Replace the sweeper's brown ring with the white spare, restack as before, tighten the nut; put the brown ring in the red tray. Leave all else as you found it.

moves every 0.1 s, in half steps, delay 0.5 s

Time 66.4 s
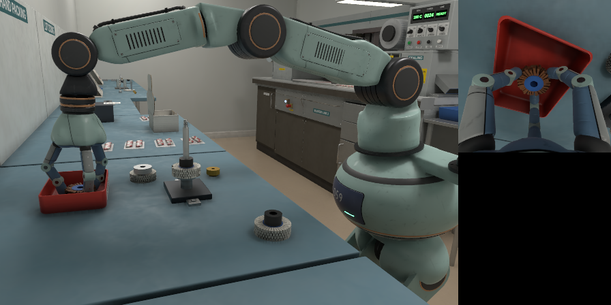C515 R428560409495600498599505512047t500467646i527515646m472516646e512487438

R498450499i515509500
R501440498t500489500
R508452497
R516472494501498498500i501501500
R532482487501496498500
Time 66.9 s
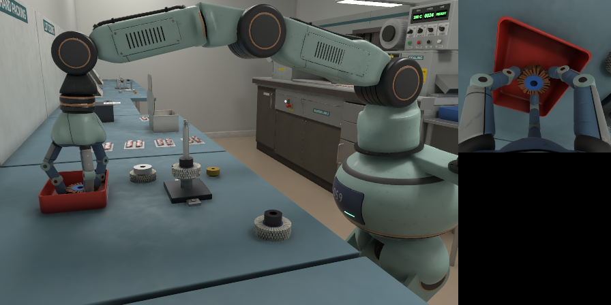C515 R428559409495600498599505511054t500464647i530517647m469517646e513486438

R551488483501494498500
R571492476501492498500
R585496469501490498500
R591498465501488498500
R594498464501486498500
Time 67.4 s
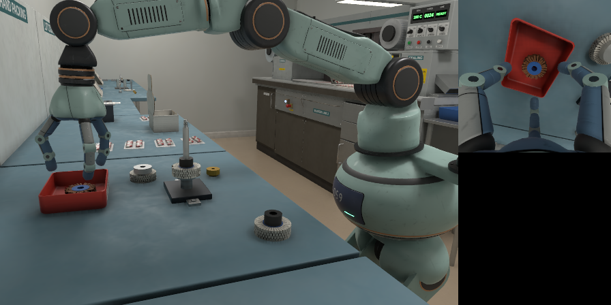C515 R430547408495600498599505511085t500449647i544525647m456525646e514481438

R597498466501486498500
R597498466501486498500
R596500465502486496500
R593500466502484496500
R596500465501482498500
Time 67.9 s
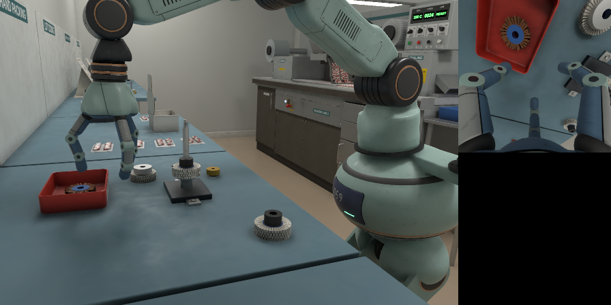C515 R449545401496600499598504519085t500449647i544526647m456525646e526459437

R596500465501482498500
R596500465502482496500
R594500464502482496500
R591502465501482498500
R585504469501482498500
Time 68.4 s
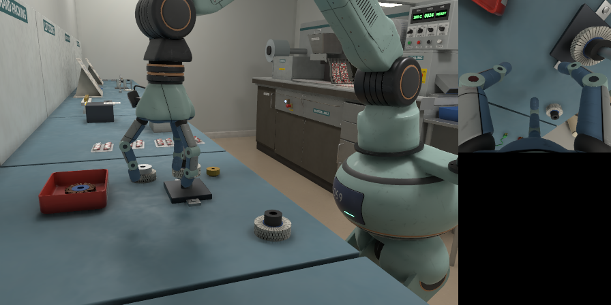C515 R475545391497600499594503533085t500449647i544526647m456525646e541445435

R573508472499484497500
R560512478499486497500
R546518483501490498500
R533524488501492498500
R518524493
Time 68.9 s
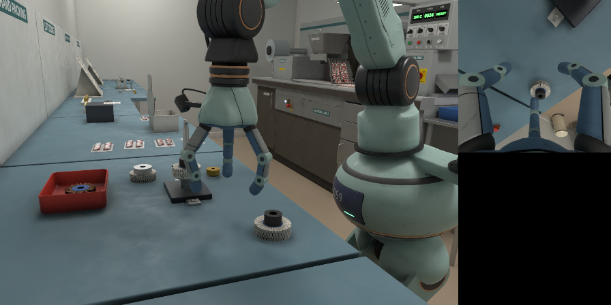C515 R500545381498600500587501549085t500449647i544526647m456525646e552437434

R508518497
R502510501
hold
hold
hold
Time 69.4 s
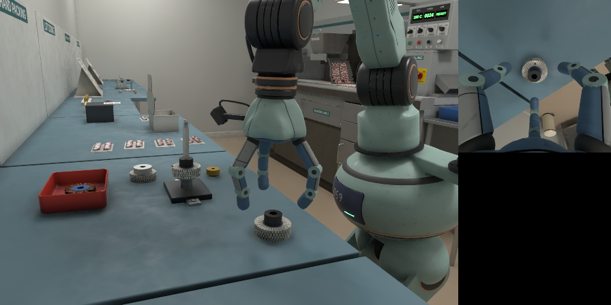C515 R516550376499600500581500559085t500449647i544526647m456525646e557436431

R498510499t500505500i496497500m505498501
R500522500
R500528500t500505500i496497500m505498500
R500528500t500505500i496498500m504497500
R500526500t500505500i496498500m504497500
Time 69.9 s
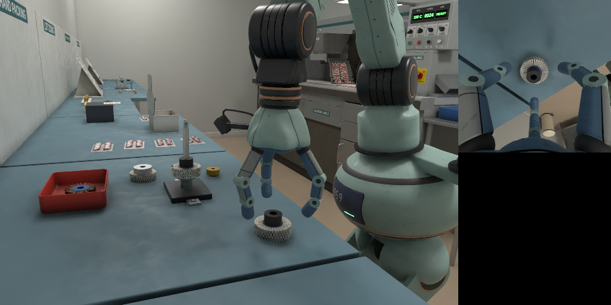C515 R517552375500600500581500559085t500449647i544526647m456525646e557436430

R500522500t500505500i495498500m504497500
R500516500t500505500i495498500m505498500
R500508500t500506500i495497500m505498500
Rt500506500i496497500m505497500
Rt500506500i495497500m505497500
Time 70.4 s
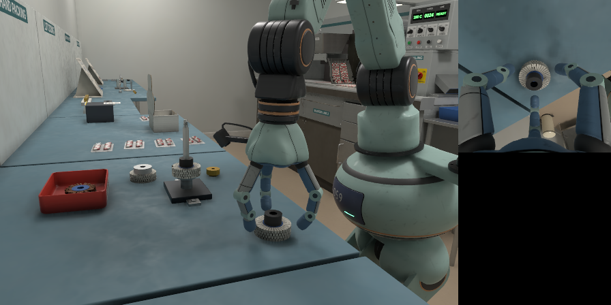C515 R516558375500600500581500559073t500456647i539522647m461522647e555439428

R500500500t500506500i495497500m505497500
Rt500506500i495497500m505497500
Rt500506500i495497500m505497500
R500498500t500504499i496497499m504497499
R500490500t500507497i490494496m509494496
